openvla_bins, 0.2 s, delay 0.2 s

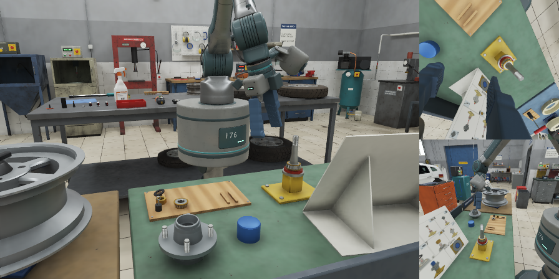R 179 -44 772, 32 88 35, 63 -47 62, 75. Base. Camera 418, 0 -96 -27

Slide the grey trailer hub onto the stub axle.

116 134 113 147 182 125 213 128 128 128
